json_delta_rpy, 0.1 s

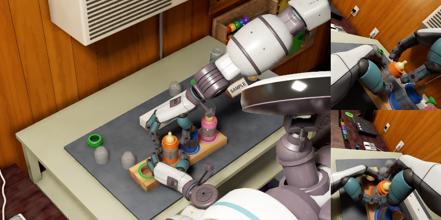R 634 -111 135, 0 0 -100, 72 70 0, 63, tips 21 17 153, 30 99 155, 6 100 155. L 632 -107 74, 70 -68 -22, -70 -72 1, 45, tips 22 -24 153, 30 -89 155, 6 -89 154. Base. Camera -217 690 1269, 56 -51 -66, -67 -74 1

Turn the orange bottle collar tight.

{"right": {"rotation": {"roll": 0.1, "pitch": -0.1, "yaw": 3.0}}, "left": {"grip": 0.25}}
